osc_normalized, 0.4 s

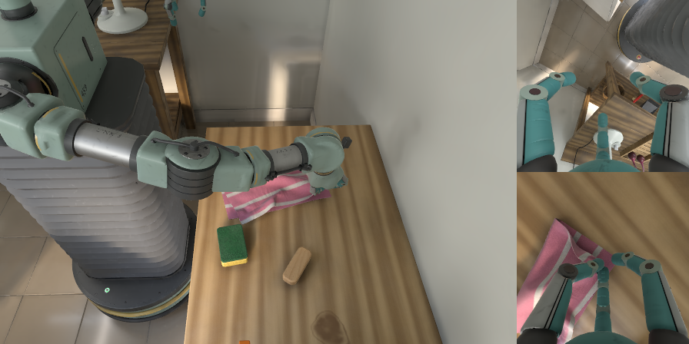R 694 -144 844, 19 33 -93, 29 -92 -27, 11, tips 0 -7 146, 20 12 146, -8 6 147. L 299 323 1094, 0 0 -100, -42 -91 0, 89, tips 0 53 147, 45 -26 147, -46 -27 147. Camera 503 -720 1602, 1 63 -77, 100 -2 0

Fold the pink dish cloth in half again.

[-0.002, 0.000, 0.038, -0.015, 0.008, 0.000, 0.49, 0.000, -0.149, 0.005, 0.000, 0.002, 0.003, -0.126, 0.072, 0.012, 0.000, 0.000, 0.000, 0.000, 0.000, 0.000, -0.26, 0.000, 0.000, 0.000, 0.000, 0.000, 0.000, 0.000, 0.000, 0.000]
